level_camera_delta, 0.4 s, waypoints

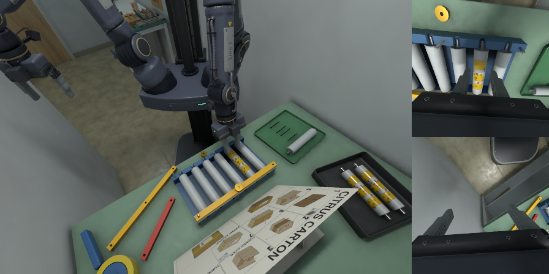R -522 325 473, 0 100 0, 100 0 -1, 110. L 46 565 405, 14 97 -22, 84 0 55, 39. Base. Camera 1454, -7 78 63, 100 9 0

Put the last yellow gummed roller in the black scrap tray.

R500500500 L499550499500500500500 B500500500
